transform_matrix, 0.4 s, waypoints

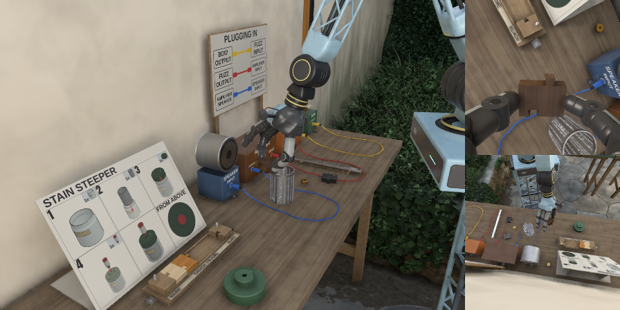R 586 60 228, 38 4 -92, 59 -78 21, 49, tips 0 -38 175, 30 95 176, 0 35 178, -30 94 176. Camera 452 1069 690, 21 -89 -40, -97 -22 -3
matrix: 0.708 0.594 0.381 0.586 0.631 -0.775 0.036 0.060 0.317 0.215 -0.924 0.228; gripper: 0.049; thumb: 0.000 -0.038 0.175; index: 0.030 0.095 0.176; middle: 0.000 0.035 0.178; ring: -0.030 0.094 0.176

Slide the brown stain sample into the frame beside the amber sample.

matrix: 0.307 0.868 0.391 0.618 0.933 -0.356 0.058 0.088 0.189 0.347 -0.919 0.235; gripper: 0.034; thumb: 0.000 -0.017 0.170; middle: 0.000 0.004 0.168
